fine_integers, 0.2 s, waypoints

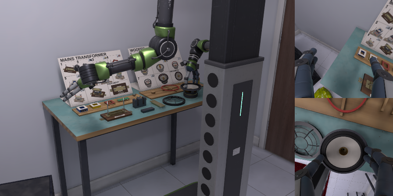R 371 -191 85, 2 0 -100, 33 -94 1, 100, tips 0 -59 146, 12 59 147, -12 57 147. L 347 559 191, 74 27 -61, 41 -90 10, 126, tips 0 75 145, 12 -74 147, -12 -74 147. Base. Camera -975 1011 659, 78 -51 -35, -55 -84 -1
37078,-19115,8497,30923,5314,335,9991,0,-5904,14556,1151,5863,14664,-1151,5731,14657,34657,55927,19139,-26623,-6494,-13338,12610,0,7519,14543,1151,-7409,14653,-1152,-7409,14653,0,0,0

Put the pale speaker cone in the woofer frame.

37359,-19438,9055,30980,4906,590,8190,0,-4704,14556,1152,4663,14664,-1151,4531,14657,34650,55905,19152,-26613,-6489,-13352,12610,0,7520,14542,1152,-7410,14652,-1151,-7410,14652,1,-2,-5
